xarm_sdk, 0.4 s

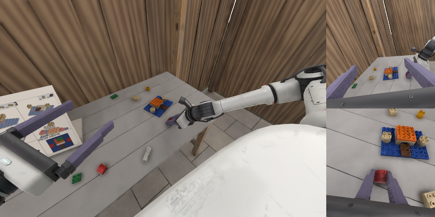R 473 -315 17, 61 20 -76, 32 -95 0, 31. L 425 7 315, 54 -83 -14, -84 -53 -14, 128. Base. Camera 137 -45 560, 58 -39 -72, -55 -83 0
right.set_servo_cartesian([472.9, -314.6, 17.1, -179.9, -40.2, 18.4])
right.set_gripper_position(205)
left.set_servo_cartesian([425.1, 7.1, 314.8, -133.4, -78.6, -103.9])
left.set_gripper_position(850)
base.move(0.0, 0.0, 0.0)

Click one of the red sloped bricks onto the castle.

right.set_servo_cartesian([476.9, -313.7, 39.3, -179.9, -40.1, 18.4])
right.set_gripper_position(138)
left.set_servo_cartesian([425.1, 7.1, 314.7, -133.4, -78.7, -103.9])
